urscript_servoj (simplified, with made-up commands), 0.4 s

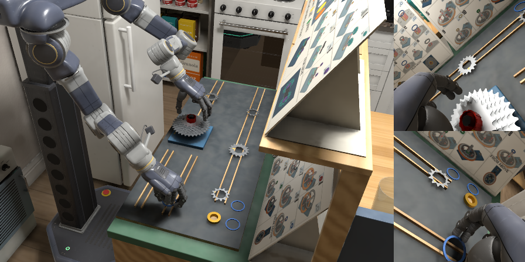R joints -22 23 61 101 4 -83 -41, 483 -336 42, 1 0 -100, 100 0 1, 35, tips 15 21 124, 24 71 125, 6 71 125, -10 40 62, -21 40 56. L joints 19 51 -82 109 16 -99 70, 439 7 111, 2 3 -100, -100 4 -2, 83, tips 15 2 124, 24 -95 126, 6 -96 125, -10 -41 64, -22 -39 58. Torso joints 663. Base. Camera 780 -1077 899, -23 76 -61, 95 30 3
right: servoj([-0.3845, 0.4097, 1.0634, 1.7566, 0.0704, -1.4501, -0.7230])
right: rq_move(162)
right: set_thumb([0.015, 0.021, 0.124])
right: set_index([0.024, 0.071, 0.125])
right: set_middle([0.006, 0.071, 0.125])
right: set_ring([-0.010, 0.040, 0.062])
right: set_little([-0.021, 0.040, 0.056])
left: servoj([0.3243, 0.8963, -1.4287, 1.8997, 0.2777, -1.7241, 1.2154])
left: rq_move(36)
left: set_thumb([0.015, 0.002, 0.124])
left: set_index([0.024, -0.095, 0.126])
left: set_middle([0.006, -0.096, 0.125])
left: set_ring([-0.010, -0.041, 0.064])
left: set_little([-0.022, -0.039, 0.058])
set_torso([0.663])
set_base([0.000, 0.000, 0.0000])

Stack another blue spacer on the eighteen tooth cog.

right: servoj([-0.6540, 0.3199, 1.0386, 1.9272, -0.0044, -1.4847, -0.4473])
right: rq_move(201)
right: set_thumb([0.016, 0.033, 0.122])
right: set_index([0.023, 0.065, 0.124])
right: set_middle([0.006, 0.064, 0.123])
right: set_ring([-0.010, 0.040, 0.058])
right: set_little([-0.021, 0.040, 0.053])
left: servoj([0.3405, 0.9589, -1.3527, 1.7743, 0.3497, -1.6225, 1.1247])
left: rq_move(32)
left: set_thumb([0.015, 0.003, 0.124])
left: set_index([0.024, -0.096, 0.126])
left: set_ring([-0.010, -0.040, 0.066])
left: set_little([-0.021, -0.039, 0.060])
